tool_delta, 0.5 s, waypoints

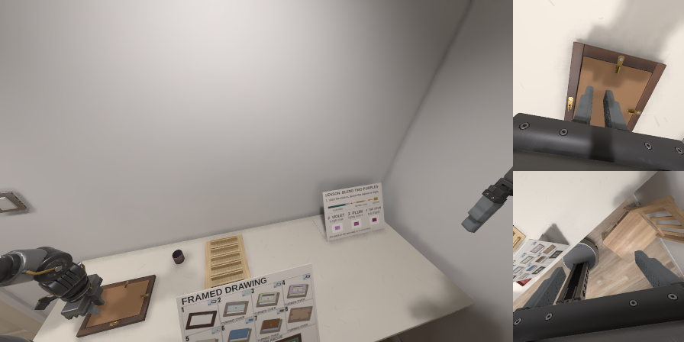R 467 258 206, 0 100 0, 97 0 -25, 110. L -582 756 266, 0 100 1, -22 -1 97, 18. Base. Head 14 32. Camera 822, 0 53 85, 100 0 0

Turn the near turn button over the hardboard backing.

R500500500500500500500 L437455490500500500500 B500500500
